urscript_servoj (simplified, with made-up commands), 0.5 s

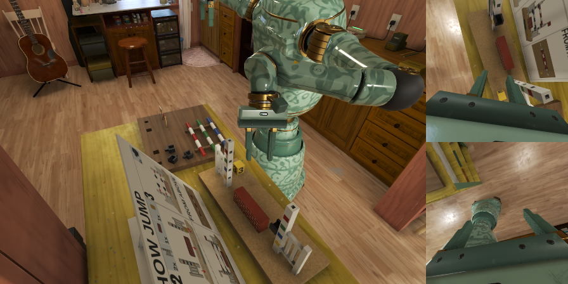R joints 124 58 -75 128 -110 140 -157, 337 -237 286, 0 0 -100, 0 -100 0, 110. L joints 105 83 -88 118 113 -126 146, 433 496 151, 15 41 -90, 94 -34 1, 41. Torso joints 273. Base. Camera 675 860 559, -24 -72 -65, -95 32 -1
right: servoj([2.1729, 1.0140, -1.3056, 2.2262, -1.9260, 2.4441, -2.7402])
right: rq_move(0)
left: servoj([1.8306, 1.4561, -1.5356, 2.0519, 1.9638, -2.2034, 2.5397])
left: rq_move(160)
set_torso([0.273])
set_base([0.000, 0.000, 0.0000])

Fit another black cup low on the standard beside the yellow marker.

right: servoj([2.1777, 1.0138, -1.3046, 2.2243, -1.9254, 2.4475, -2.7427])
left: servoj([1.7735, 1.2813, -1.5873, 2.1923, 1.7679, -1.9384, 2.2376])
set_torso([0.272])
